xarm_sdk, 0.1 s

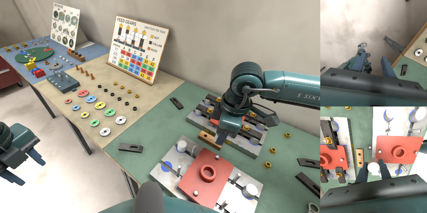R 388 -207 1004, 0 -1 -100, -89 46 -1, 30. L 305 316 1012, 0 0 -100, 88 -48 0, 45. Base. Camera 112 -4 1404, 72 -4 -69, -5 -100 0
right.set_servo_cartesian([388.1, -207.3, 1004.0, -179.7, -0.2, -117.2])
right.set_gripper_position(234)
left.set_servo_cartesian([305.0, 316.1, 1012.2, 179.8, -0.2, 61.3])
left.set_gripper_position(344)
base.move(0.0, 0.0, 0.0)

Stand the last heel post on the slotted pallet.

right.set_servo_cartesian([377.1, -151.0, 1003.2, -179.9, 0.1, -117.6])
right.set_gripper_position(149)
left.set_servo_cartesian([304.9, 316.2, 1011.9, 179.8, -0.1, 61.3])
base.move(0.0, -0.1, 0.0)
